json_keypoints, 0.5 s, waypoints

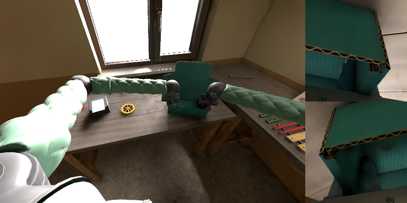R 788 -151 36, 33 6 -94, -14 99 2, 19. L 755 87 23, 32 5 -95, -14 99 0, 9. Base. Head 17 42. Camera 140 25 604, 71 22 -67, 29 -96 0
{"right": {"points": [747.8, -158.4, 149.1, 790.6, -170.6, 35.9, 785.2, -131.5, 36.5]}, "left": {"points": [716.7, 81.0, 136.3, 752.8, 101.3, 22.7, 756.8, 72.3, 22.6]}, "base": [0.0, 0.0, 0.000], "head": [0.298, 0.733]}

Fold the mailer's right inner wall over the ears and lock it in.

{"right": {"points": [747.2, -158.1, 125.7, 790.1, -167.7, 13.1, 786.2, -139.0, 12.9]}, "left": {"points": [714.3, 80.2, 124.4, 753.1, 98.6, 11.6, 756.7, 73.8, 11.6]}, "head": [0.296, 0.733]}
